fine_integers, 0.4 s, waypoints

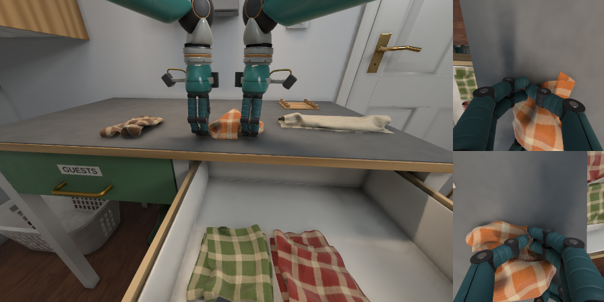R 580 -21 194, -1 1 -100, -98 20 1, 0, tips 0 -8 142, 12 8 144, -12 8 144. L 573 101 194, -1 0 -100, 100 -3 -1, 0, tips 0 5 140, 12 -7 143, -12 -8 143. Base. Head 5 28. Camera 190 8 339, 88 8 -47, 9 -100 0
57983,-2144,19393,-19815,24373,219,0,0,-835,14184,1152,842,14384,-1151,809,14399,57264,10122,19437,-22467,-21889,55,0,0,483,14001,1151,-731,14323,-1151,-823,14329,0,0,0,874,4881

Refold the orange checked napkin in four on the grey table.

58458,-2194,19396,-19808,24374,214,182,0,-1020,14529,1152,886,14615,-1152,753,14617,57717,10065,19408,-22471,-21888,54,0,0,-897,13348,1152,678,13803,-1151,625,13809,-3,12,0,861,4880
